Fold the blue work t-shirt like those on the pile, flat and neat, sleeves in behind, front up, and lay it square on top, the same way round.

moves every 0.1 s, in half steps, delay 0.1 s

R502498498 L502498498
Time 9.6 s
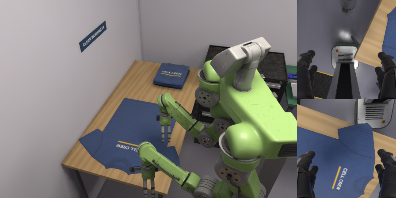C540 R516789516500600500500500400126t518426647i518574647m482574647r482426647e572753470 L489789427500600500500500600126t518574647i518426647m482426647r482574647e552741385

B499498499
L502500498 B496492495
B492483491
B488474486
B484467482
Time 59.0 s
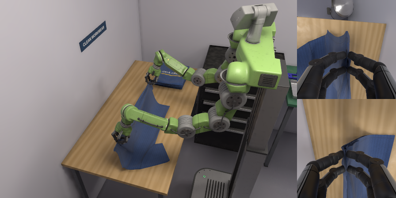C540 R494778635467594511589535469001t518490645i518506643m482507644r482491644e579742591 L447777493467594511412465531001t518509644i518493644m482493644r482509645e541741477

R530498489 L530498491 B515500500
R532498489 L532498489 B516500500
R532498491 L532498489 B516500500
R530500489 L530500489 B516500500
R530498489 L530500489 B517500500
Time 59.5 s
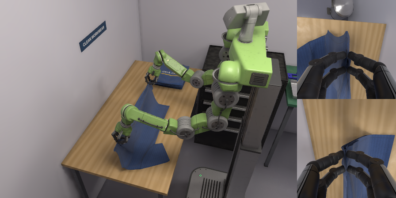C540 R494778635467594511589535469001t518490645i518506643m482507644r482491644e577745590 L447777493467594511412465531001t518509644i518493644m482493644r482509645e540744479

R532498489 L533498487 B517500500
R532500489 L533498487 B517500500
R533500487 L533500487 B517500500
R535498488 L533498487 B517500500
R534498490 L533498487 B517500500
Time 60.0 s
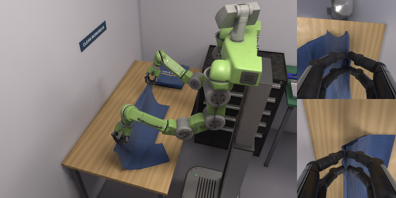C540 R494778635467594511589535470001t518490645i518506643m482507644r482491644e575748590 L446777493467594511412465531001t518509644i518493644m482493644r482509645e539747480

R533500487 L532500489 B518500500
R532498489 L532500489 B518500500
R532500489 L532500489 B517500501
R532500489 L531498487 B516500501
R532498489 L533498487 B516500500
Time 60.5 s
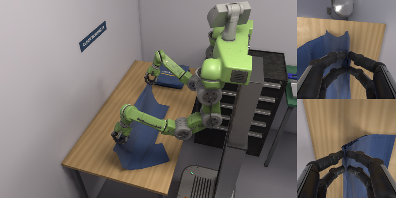C540 R493778635467594511589535470001t518490645i518506643m482507644r482491644e573751590 L446777493467594511411465531001t518509644i518493644m482493644r482509645e538749482

R532498489 L533498487 B516500500
R530498489 L530498489 B516500500
R528498489 L528500491 B516500500
R528500491 L528500491 B516500500
R528500491 L528498489 B515500500
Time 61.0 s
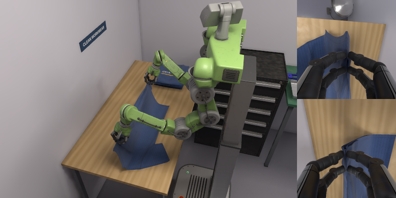C540 R493778635467594511589535470001t518490645i518506643m482507644r482491644e571752589 L446777493467594511411465531001t518509644i518493644m482493644r482509645e536750484

R528500491 L528498489 B514500500
R528498491 L528498491 B514500500
R526498490 L526500490 B513500500
R526498492 L524500490 B512500500
R524500492 L524498492 B512500500
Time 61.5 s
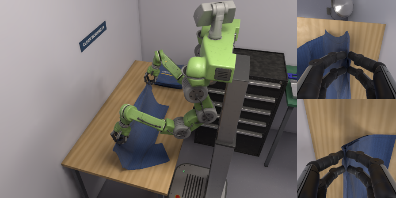C540 R493778636467594511589535470001t518490645i518506643m482507644r482491644e569753588 L445777493467594511411465531001t518509644i518493644m482493644r482509645e536751486

R521498494 L522498492 B512500500
R519500493 L519498493 B511500500
R519498493 L519500493 B510500500
R519498493 L517500493 B509500500
R517498495 L517498493 B508500500
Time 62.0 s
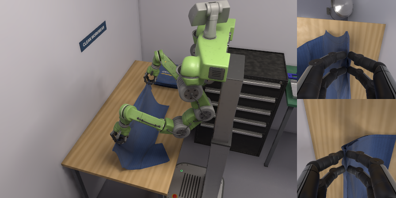C540 R492778636467594511589535470001t518490645i518506643m482507644r482491644e568754587 L445777493467594511411466531001t518509644i518493644m482493644r482509645e535752488

R515500495 L517498495 B507500500
R515500495 L515498495 B506500500
R513500496 L511498496 B506500500
R511498498 L509500495 B505500500
R509498497 L509500497 B504500500
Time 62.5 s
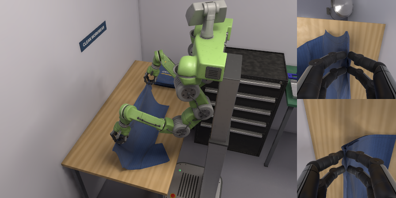C540 R492778636467594511589535470001t518490645i518506643m482507644r482491644e567754587 L445777493467594511411466531001t518509644i518493644m482493644r482509645e535752489

L509500497 B503500500
R507498497 L507498497
B501500500
hold
hold
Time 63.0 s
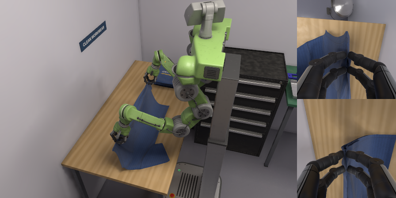C540 R492778636467594511589535470001t518489645i518506643m482507644r482491644e566754586 L445777493467594511411466531001t518509644i518493644m482493644r482509645e535752489

hold
hold
hold
hold
hold
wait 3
